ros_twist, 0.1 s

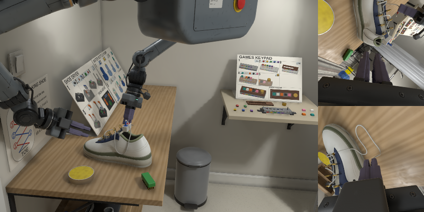R 432 -92 97, -15 40 -91, 16 -89 -42, 5. L 313 181 180, -17 -84 -51, 27 -54 80, 12. Base. Camera -542 642 648, 68 -64 -36, -68 -73 3

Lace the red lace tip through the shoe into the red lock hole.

right_twist: {linear: {x: 0.091, y: 0.078, z: 0.011}, angular: {x: 0.35, y: 0.48, z: -0.41}}
right_gripper: {position: 0.002}
left_twist: {linear: {x: 0.072, y: -0.127, z: -0.047}, angular: {x: -0.12, y: 0.51, z: -0.06}}
left_gripper: {position: 0.012}
cmd_vel: {linear: {x: 0.000, y: 0.000}, angular: {z: 0.00}}
